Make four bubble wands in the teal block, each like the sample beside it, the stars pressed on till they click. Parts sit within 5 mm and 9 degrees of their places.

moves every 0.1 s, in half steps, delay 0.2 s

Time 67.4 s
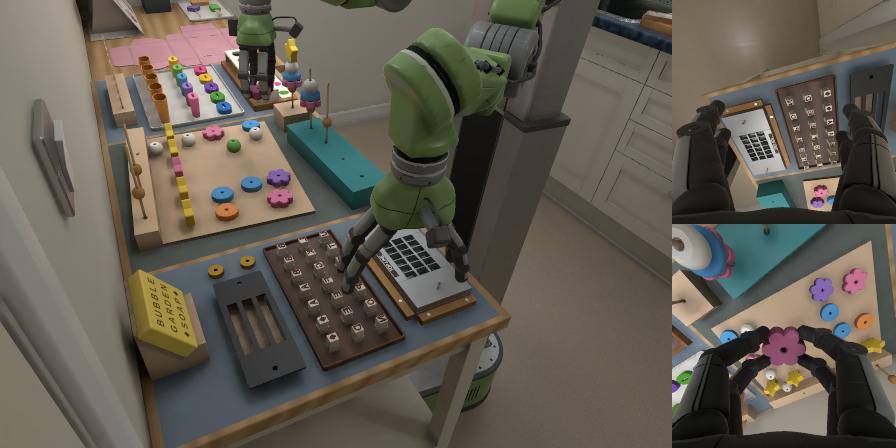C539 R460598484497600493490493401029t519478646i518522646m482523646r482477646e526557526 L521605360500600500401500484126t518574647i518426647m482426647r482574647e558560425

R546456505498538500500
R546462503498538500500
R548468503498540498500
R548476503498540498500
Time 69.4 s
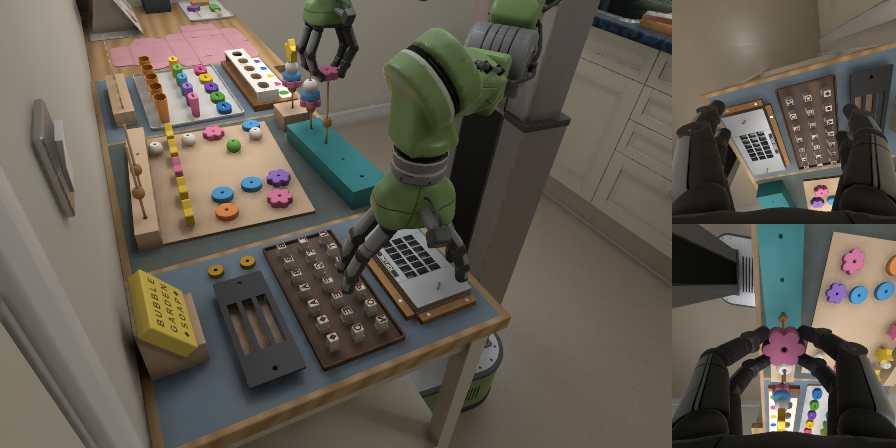C539 R494589485499600499413499451029t519478646i518522646m482523646r482477646e540555540 L521605360500600500401500484126t518574647i518426647m482426647r482574647e558560425

R502514500
R501524504
R499532504
R497546506
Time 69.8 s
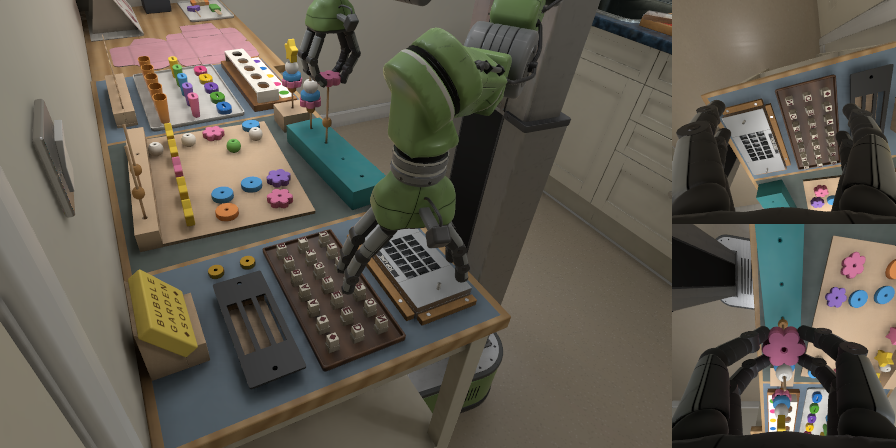C539 R495591484498600498413498451029t519478646i518522646m482523646r482477646e540558541 L521605360500600500401500484126t518574647i518426647m482426647r482574647e558560425

R495558509
R495564509e509534507
R497560506
R499546504
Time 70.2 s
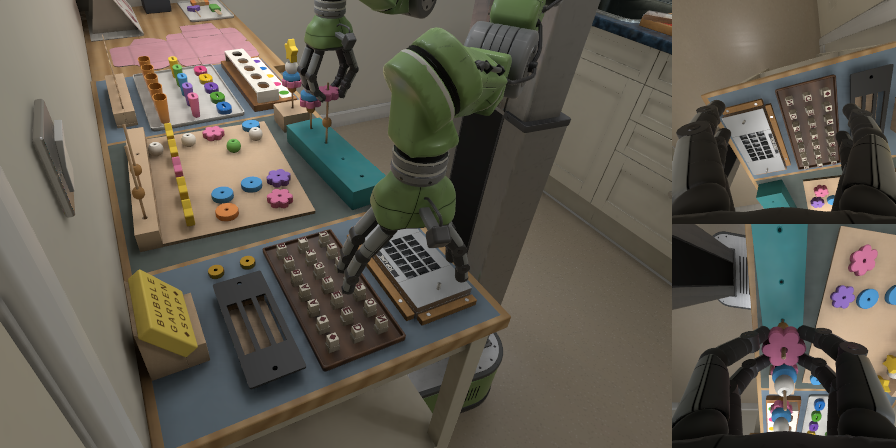C539 R494601485499600498413498451029t519478646i518522646m482523646r482477646e541566541 L521605360500600500401500484126t518574647i518426647m482426647r482574647e558560425

R499530504
hold
R502504502
hold
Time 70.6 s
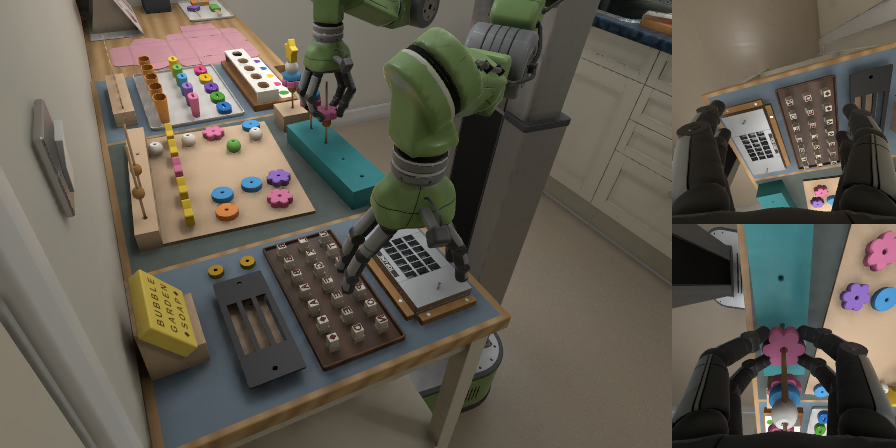C539 R494611485499600498413498451029t519478646i518522646m482522646r482477646e542570543 L521605360500600500401500484126t518574647i518426647m482426647r482574647e558560425

hold
Rt500505498i500493498m500493498r500507498
Rt500502499i500498499m500498499r500502499
Rt500499500i500501500m500501500r500499500
Rt500499500i500501500m500501500r500499500
Rt500498500i500502500m500502500r500498500
